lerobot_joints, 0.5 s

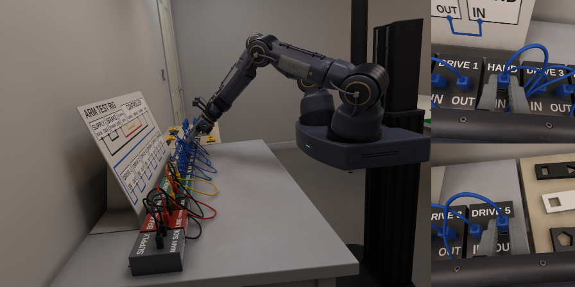R joints 33 43 11 95 -2 -9 -35, 624 -385 88, 74 -1 -67, -1 -100 0, 15. L joints -43 79 -2 61 -80 41 99, 625 -193 92, 74 0 -67, 0 -100 0, 15. Torso joints 536. Base. Camera 507 1014 371, 0 -97 -25, -99 3 -10
{"right_j1.pos": 33.1, "right_j2.pos": 43.2, "right_j3.pos": 11.5, "right_j4.pos": 95.3, "right_j5.pos": -2.2, "right_j6.pos": -8.6, "right_j7.pos": -34.5, "right_grip.pos": 14, "left_j1.pos": -42.5, "left_j2.pos": 79.0, "left_j3.pos": -1.8, "left_j4.pos": 61.3, "left_j5.pos": -80.5, "left_j6.pos": 40.8, "left_j7.pos": 99.2, "left_grip.pos": 14, "t1.pos": 535.7, "forward.pos": 0.0, "left.pos": 0.0, "turn_left.pos": 0.0}

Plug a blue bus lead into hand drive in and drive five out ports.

{"right_j1.pos": 34.0, "right_j2.pos": 45.4, "right_j3.pos": 12.2, "right_j4.pos": 95.0, "right_j5.pos": -3.1, "right_j6.pos": -10.4, "right_j7.pos": -34.7, "right_grip.pos": 0, "left_j1.pos": -42.5, "left_j2.pos": 81.0, "left_j3.pos": -2.7, "left_j4.pos": 60.5, "left_j5.pos": -81.3, "left_j6.pos": 39.9, "left_j7.pos": 100.9, "left_grip.pos": 0, "t1.pos": 535.7, "forward.pos": 0.0, "left.pos": -0.1, "turn_left.pos": 0.0}
